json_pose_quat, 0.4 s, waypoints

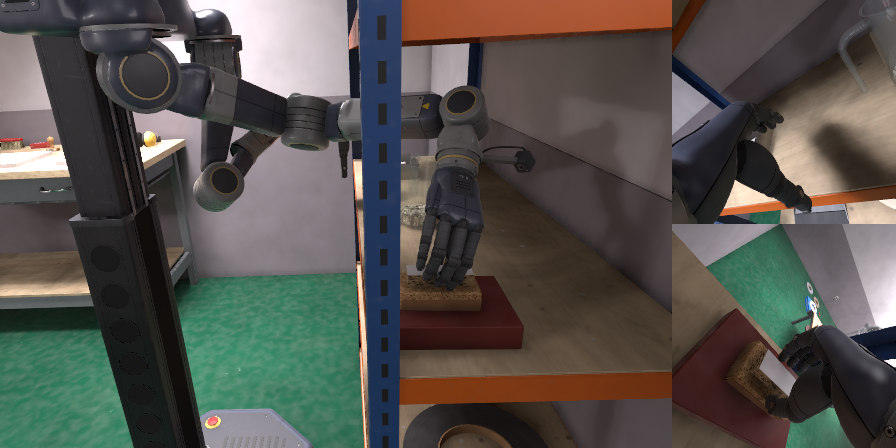R 511 -326 84, -32 -6 -95, 0 -100 6, 48, tips 15 15 124, 21 78 126, 4 78 125, -13 78 121, -27 81 109. L 424 292 89, 33 9 -94, -91 -24 -34, 96, tips 15 12 123, 21 -106 124, 4 -106 125, -13 -107 122, -28 -104 102. Camera 384 -884 376, -3 93 -36, 100 2 -5
{"right": {"position": [0.511, -0.326, 0.084], "rotation": [0.031, 0.987, -0.005, -0.160], "gripper": 0.048, "thumb": [0.015, 0.015, 0.124], "index": [0.021, 0.078, 0.126], "middle": [0.004, 0.078, 0.125], "ring": [-0.013, 0.078, 0.121], "little": [-0.027, 0.081, 0.109]}, "left": {"position": [0.424, 0.292, 0.089], "rotation": [0.138, -0.780, 0.601, -0.104], "gripper": 0.096, "thumb": [0.015, 0.012, 0.123], "index": [0.021, -0.106, 0.124], "middle": [0.004, -0.106, 0.125], "ring": [-0.013, -0.107, 0.122], "little": [-0.028, -0.104, 0.102]}}

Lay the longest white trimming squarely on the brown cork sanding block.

{"right": {"position": [0.501, -0.290, 0.128], "gripper": 0.058, "thumb": [0.015, 0.007, 0.124], "index": [0.021, 0.086, 0.125], "middle": [0.004, 0.086, 0.125], "ring": [-0.013, 0.087, 0.121], "little": [-0.027, 0.087, 0.109]}, "left": {"position": [0.424, 0.293, 0.088], "rotation": [0.136, -0.780, 0.602, -0.103]}}
